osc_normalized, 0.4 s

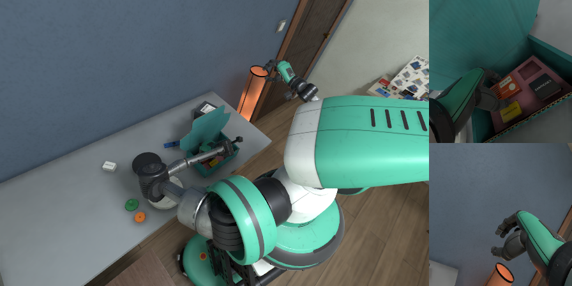R 544 -301 403, 81 15 -56, 55 10 83, 28, tips 14 16 124, 21 58 125, 4 59 125, -10 40 66, -21 39 60. L 419 15 44, -1 -1 -100, -99 -17 1, 56, tips 19 -26 126, 22 -98 126, 3 -98 126, -10 -40 67, -21 -38 61. Base. Camera -63 390 904, 49 -40 -78, -47 -87 15

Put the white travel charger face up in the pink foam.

[0.000, 0.000, 0.000, 0.000, 0.000, 0.000, 0.42, 0.000, 0.000, 0.000, 0.000, 0.000, 0.000, 0.000, 0.000, 0.000, 0.000, 0.000, 0.000, 0.000, 0.000, 0.000, -0.122, 0.008, 0.353, -0.001, 0.033, -0.013, -0.16, 0.000, 0.000, 0.000, 0.000, 0.000, 0.000, 0.000, 0.000, 0.000, 0.000, 0.000, 0.000, 0.000, 0.000, 0.000, 0.000, 0.000, 0.000]
